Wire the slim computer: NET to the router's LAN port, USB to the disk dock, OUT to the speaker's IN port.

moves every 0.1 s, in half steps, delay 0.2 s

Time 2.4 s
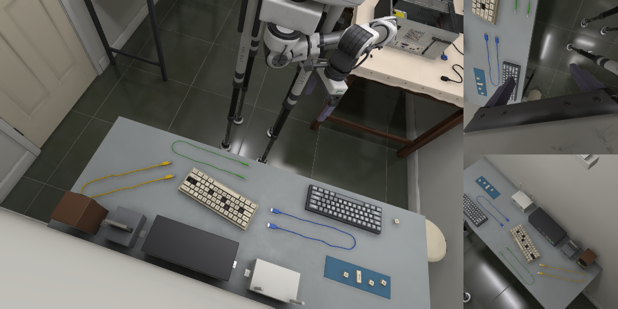C563 R584659378492599488481510598110e646636447

hold
B504500495
B513498484
B525496468
B537494453
B546492441
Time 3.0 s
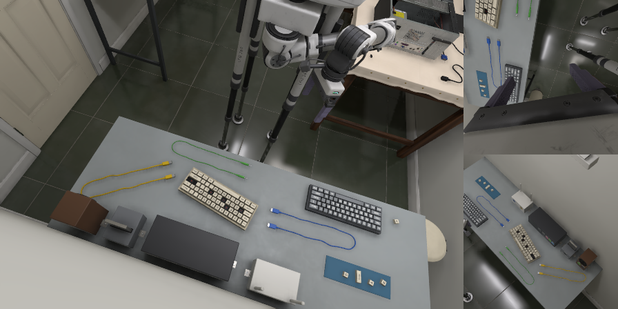C563 R579659375491599488484510598110e644636444

B552490434
B554490431
B553490433
B548491439
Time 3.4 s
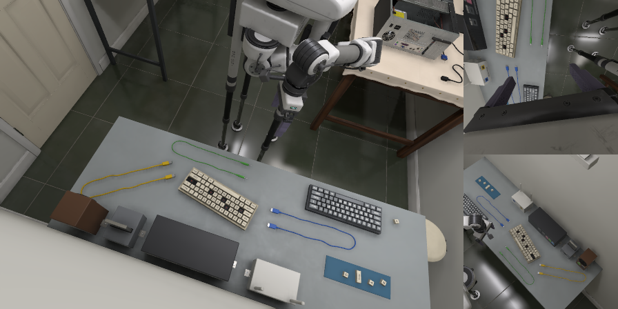C563 R546659360490599490501510599110e624636418

B540493449
B530495461
B518497477
hold
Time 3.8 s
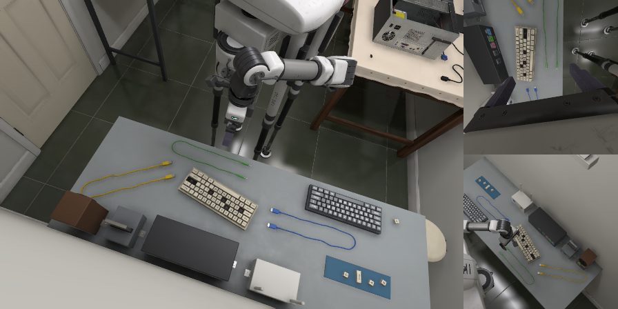C563 R512660350489599492518510598110e597635393

hold
hold
hold
hold
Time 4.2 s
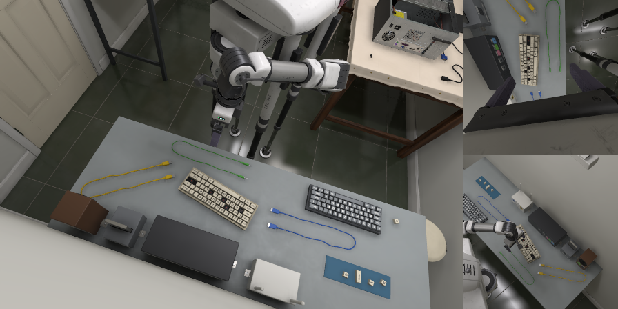C563 R507659350488599492521510597110e590635389

hold
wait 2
R497498500
R493494502499500502500
R487490507499500504500e497508488
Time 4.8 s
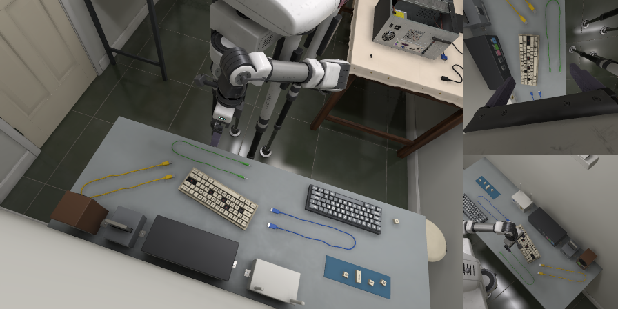C563 R507659350488599492521510597110e590636389

R481486511498500506500e496514479
R477482513498500509500e493514477
R472476516498500509500e491512473
R468472521499502512500e489518466
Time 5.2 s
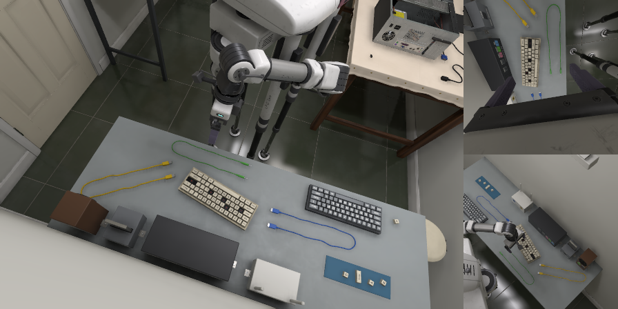C563 R504657351486599491520512597110e590637387

R466468527499502514500e487522462
R465466531500500516500e484524459
R466462537499500517500e479528453
R468460541501502518500e475532447
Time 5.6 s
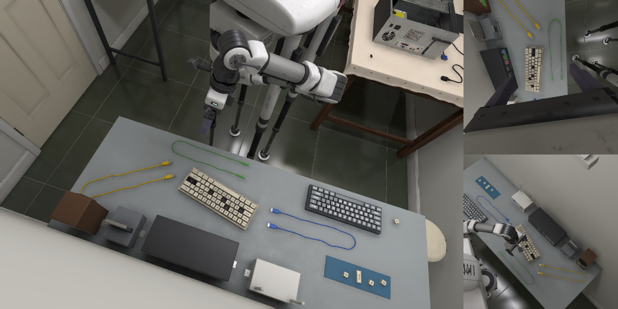C563 R498651355477597490520515597110e588640380

R471458546504502521500e471532446
R476456550505502522500e466536443
R482456552507500523500e462542439
R489458555510502526500e454546438
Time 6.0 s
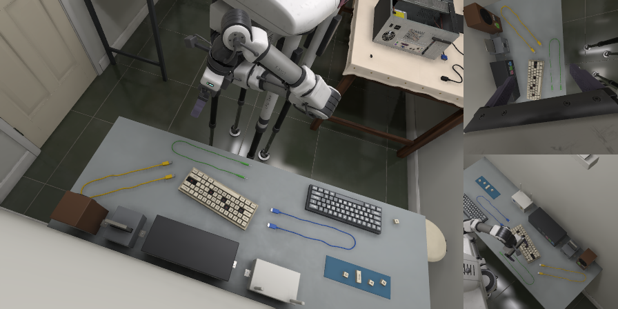C563 R491643364464593491519517597110e582646370

R498460557512502527500e450548440
R508462555515502527500e442546441
R515466552520502526500e435550441
R524472547526502525500e425556440
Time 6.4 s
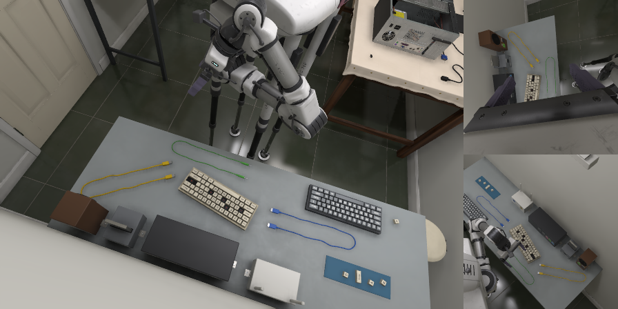C563 R489634376447585497517514598110e573655357

R532476543531502525500
R537482537539500525500e412560451
R540484529547496522500e385560442
R534490514553494514500e391550454
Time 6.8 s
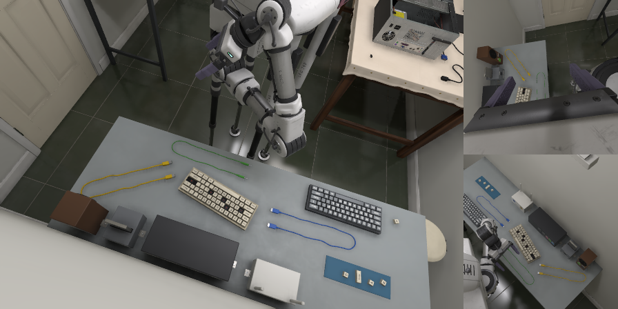C563 R494628386432573511516500599110e561666347

R534492509558492505500e413540472
R535492507561494500500e419536480
R529492502563494494500e421532484
R527492498566496488500e423528488
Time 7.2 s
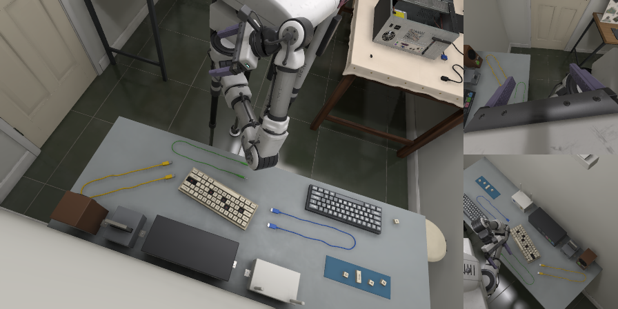C563 R502625390423556532514466593110e540676338

R529492495566498484500e425524492
R531494494565502480500e427522496
R533494490564508477500e420518498
R540494488562518473500e410514501
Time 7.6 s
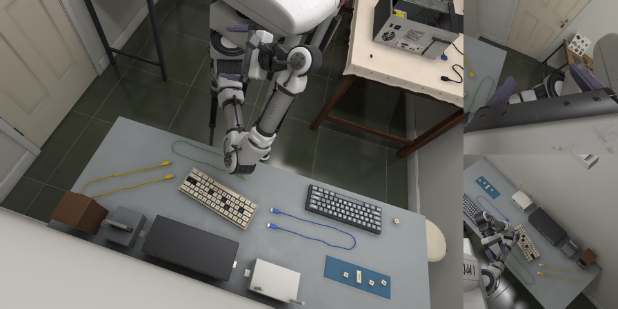C563 R509623390425541553508426567110e524683335

R548496484555532475500e394506505
R556500481540544485500e382492511
R561508477522554502500e378486519
R562518470508560516500e381476525
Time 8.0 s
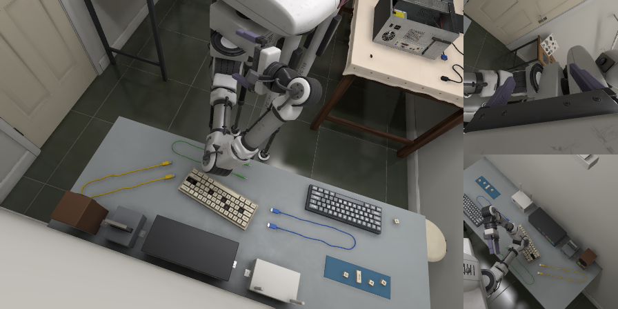C563 R518622387440524576498404529110e505686335

R561528459500564528500e383468532
R555536447496568538500e384462541
R544548435495568542500e388458549
R528560425497566543500e394462557
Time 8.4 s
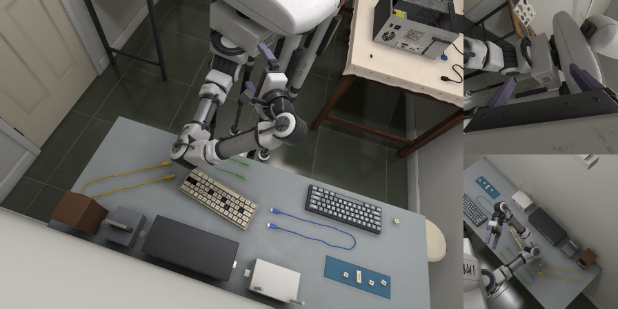C563 R531626381475512596516403516110e480681340

R512570417498564544500e402466563
R493576413501564544500e406466571
R473584412501562544500e412464576
R455588416502560542500e419462576
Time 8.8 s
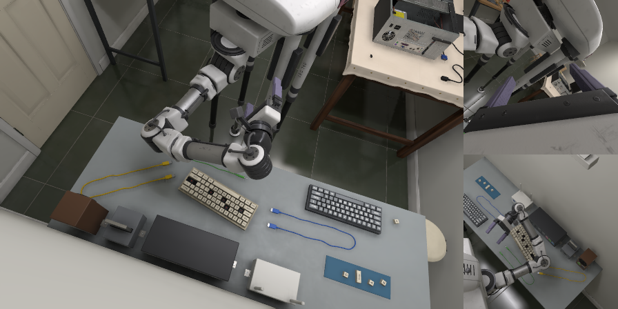C563 R537639365519513597550413502110e458674352

R438590420505558542500e430468579
R422592428506556541500e437472583
R409594438507552539500e446470582
R396592451509548537500e453468582
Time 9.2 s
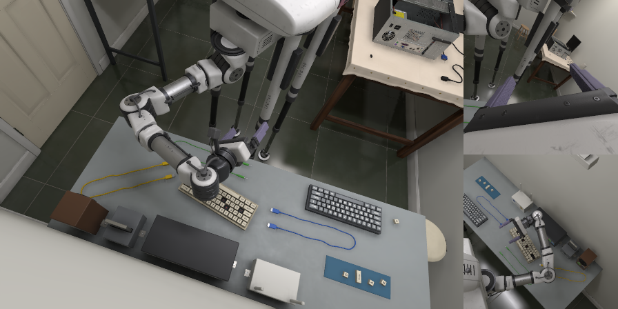C563 R528657347554522581569433472110e441667368

R389588463510546536500e460472580
R385584478511544534500e465474580
R383580489510542533500e471474579
R384574502511538531500e477474574
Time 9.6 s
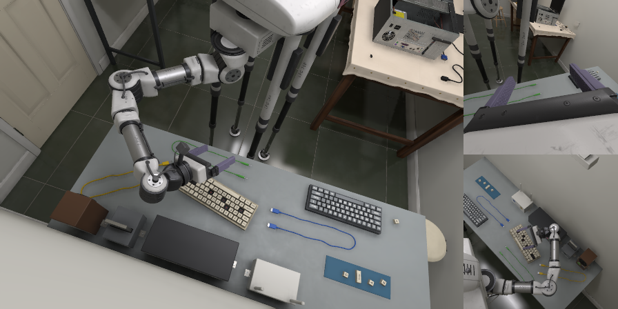C563 R506677335572535559569455443110e431661385

R389568512512534527500e482480568
R393562520513532526500e486482563
R401556526513528523500e490482558
R410548531511526521500e493480553
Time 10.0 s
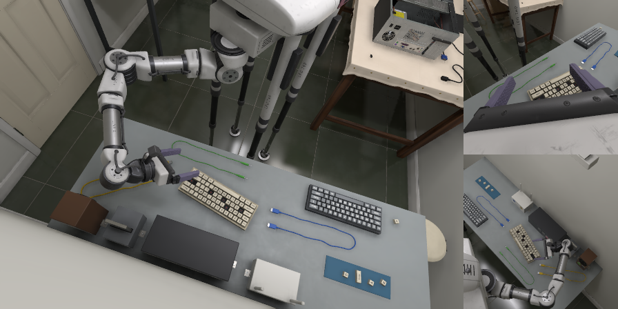C563 R481693335578547541556475421110e426657401

R420542534511522519500e496484548
R428536533510520516500e496490540
R441528530507516513500e498488534
R452524526507512511500
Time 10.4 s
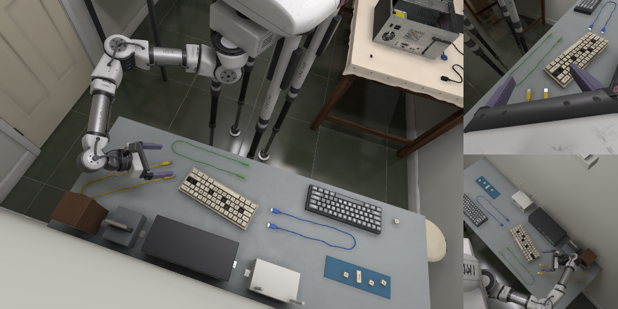C563 R461703342577556530542490410110e424653413

R463518521507510508500
R475514516505508507500
R484508510
hold
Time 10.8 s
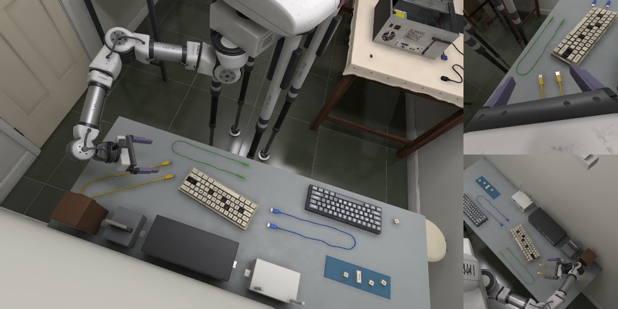C563 R450708348576560526533499406110e424652419

hold
hold
hold
hold
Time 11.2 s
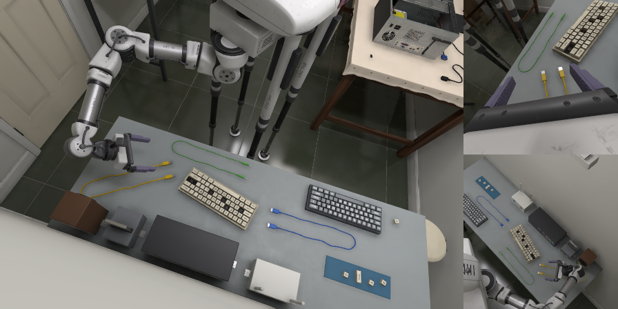C563 R448709349575561525531500405110e424652420

R503498500
hold
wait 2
R503516502500500500460
R509536505500500500460
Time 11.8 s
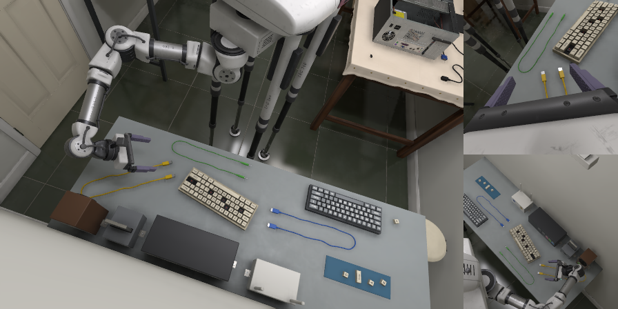C563 R448709349575561525532500405110e424652420

R512554507502500501460e497520500
R515562510e497522500
R518568509e497526500
R521570509499500502460
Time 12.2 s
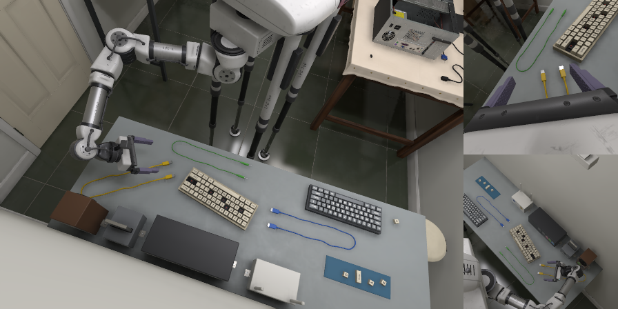C563 R450716350575561525532500405109e423655420

R519562508499500502460
R518550506500500500470
R512536504
R510524503
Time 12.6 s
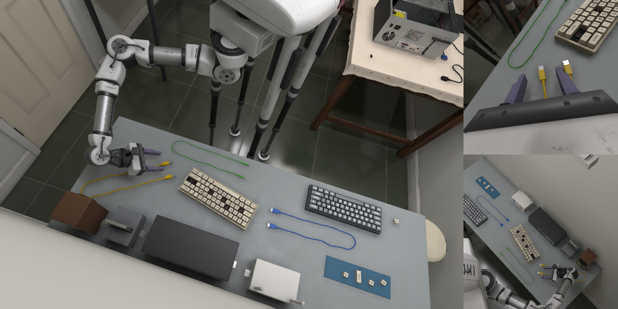C563 R454730352574562525532500405051e423661421

R504512501
hold
hold
R500500500499500502464
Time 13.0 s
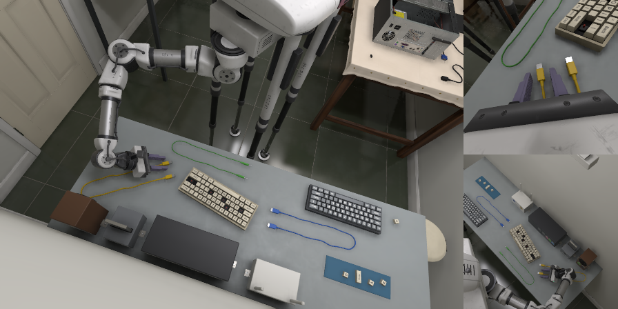C563 R456735352575562525532501405036e422665421

hold
hold
hold
hold
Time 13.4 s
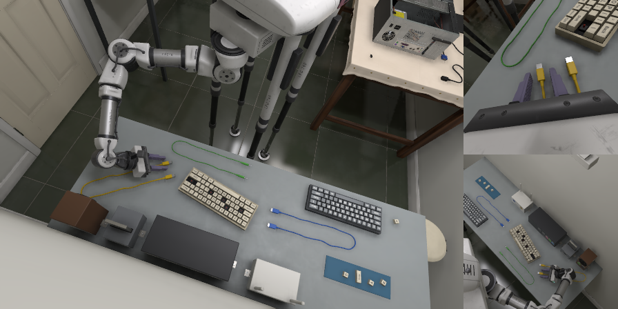C563 R456735352574562525532500405035e422664421

hold
hold
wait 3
R499476502
R497448500500502500500
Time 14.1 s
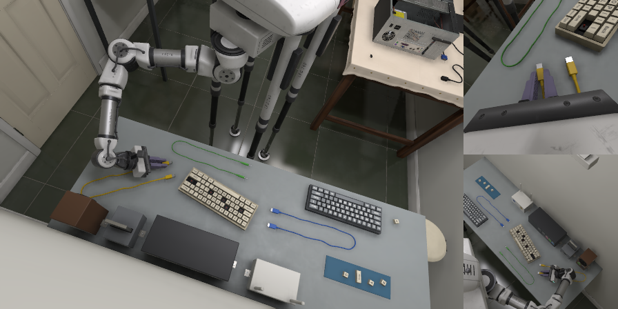C563 R456735352574562525532500405013e422664421

R494420498500510500500e504448521
R492404497501516498500
R488392496501520498500
R485390493501522498500e511442537
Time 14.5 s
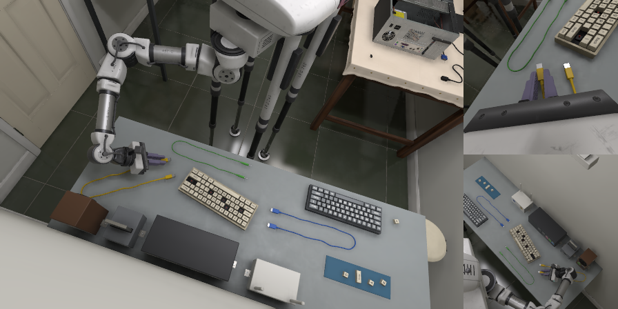C563 R455726352575562523529500404013e423658423

R482390494500522500500e514440534
R481390492500522500500e516442531
R481390492501522498500e518448529
R482390494500522497500e515464530
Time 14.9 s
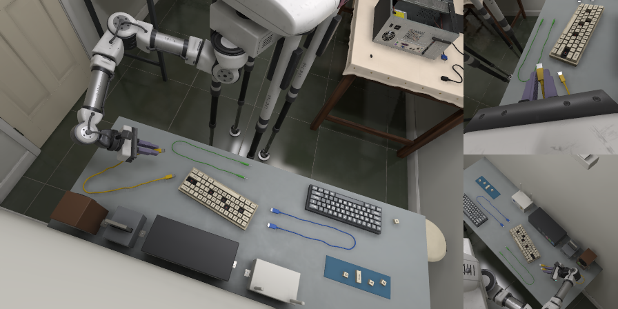C563 R452703351577562511514501401013e425646431

R482390494498522499500e512476530
R479390494500520500500e509488525
R479390494501520498500e508488519
R479392494501522498500e506490512
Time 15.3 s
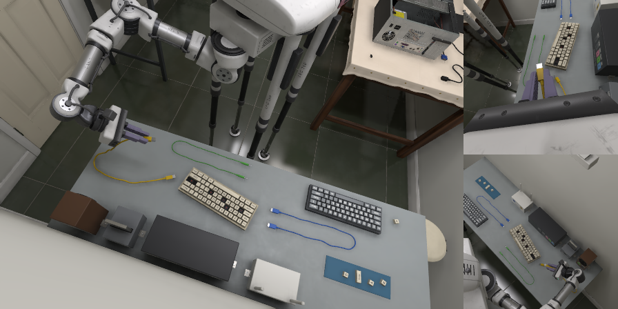C563 R449679349578562498497500400013e429637437

R479392494500522500500e507486511
R479392494500522500500e505490504
R481390492500522500500e507484498
R481392492501520498500e506484489
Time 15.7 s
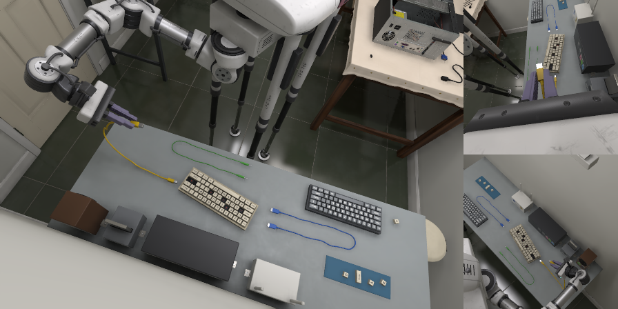C563 R444656348577562486482500402013e430634441

R481392492500520500500e505482484
R481392492498522499500e502486478
R483390489498522499500e505476474
R484390485500522500500e509472463
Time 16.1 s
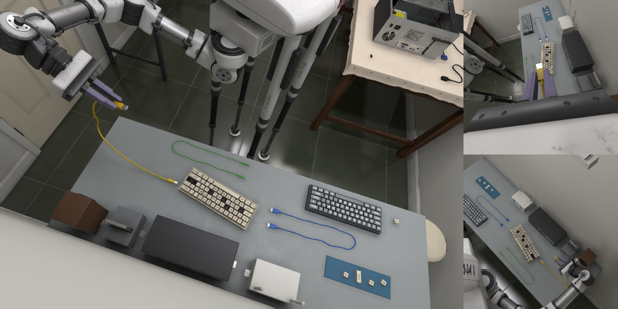C563 R440633347574562474467500406013e431631439

R488392480500522500500e509472453
R491394475500522500500e515466446
R498394468500522500500e521456438
R507398459500522500500e527450430
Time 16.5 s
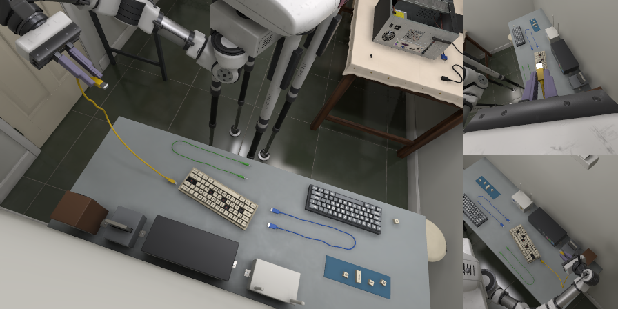C563 R437609344569562462452500412013e433625431

R517406447500522500500e534452425
R526422434500522500500e534464422
R544458428500522500500e514488453
R558500426500522500500e490516490
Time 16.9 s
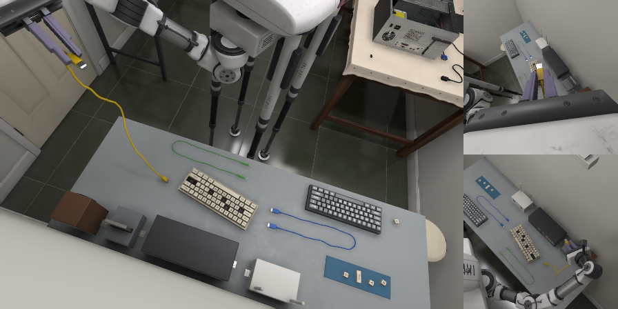C563 R438587335562562452438500421013e439615416

R561542442500522500500e465548521
R558574459500522500500e451572536
R551594474498522499500e448582543
R548600482498522499500e459572549
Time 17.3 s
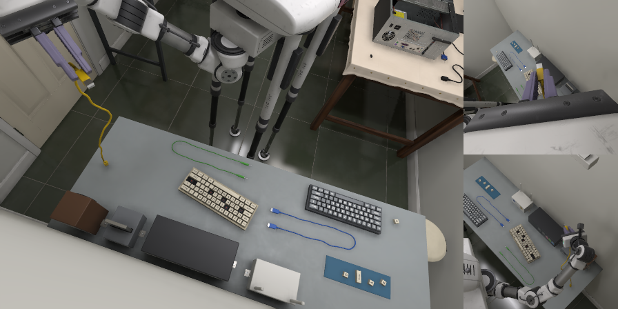C563 R449585321554562443427501432013e438617411

R545602485500522500500
R544604489500522500500
R541604489500522500500
R541604489500520500500
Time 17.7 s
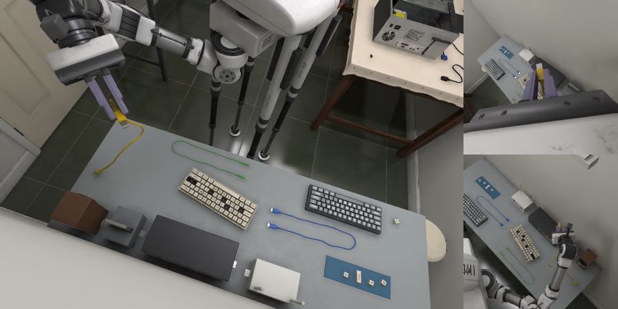C563 R459605316544561434416500445013e430632421

R543604488500520500500
R543604488500522500500
R540602488500522500500
R540600488500522500500
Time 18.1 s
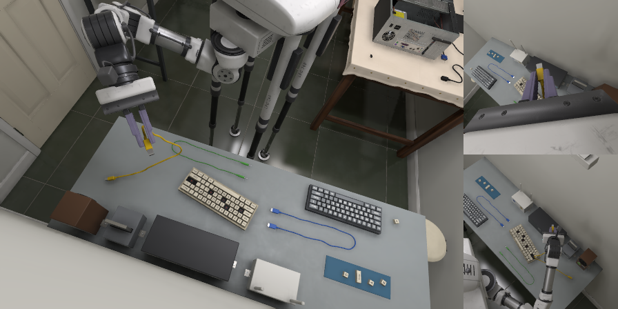C563 R468627313533561428409500459013e428638431

R540602488501522498500
R541602489503522500500e502488494
R541602489502522501500e489516469
R540600488500522500500e486524453
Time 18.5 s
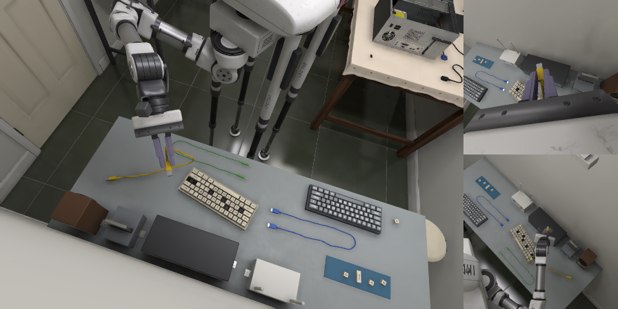C563 R477649310521561423403500474013e429634437

R538600487500522500500e492512445
R540600485500522500500e494506434
R538600484500522500500e494520417
R538600484500522500500
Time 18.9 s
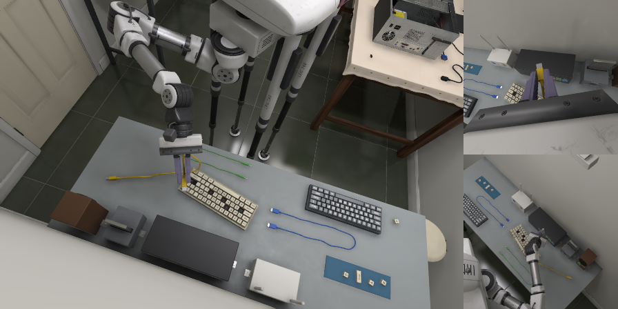C563 R485671308508561421401500489013e427637428

R538600487500524500500
R540600488500524500500
R540602485500522500500e515558387
R536602483500522500500e527546389
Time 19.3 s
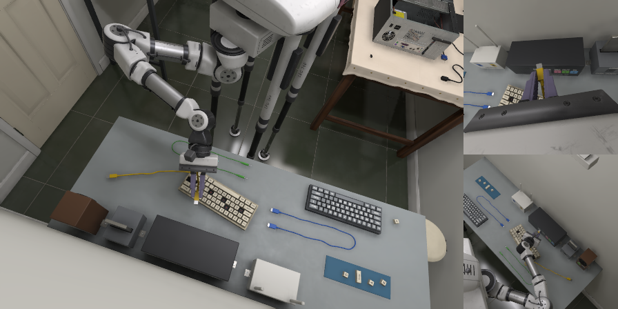C563 R493692305496561421400500505013e426645408

R527600478500522500500e532550398
R518596474502522501500
R506580469503516500500
R498558470500508500500
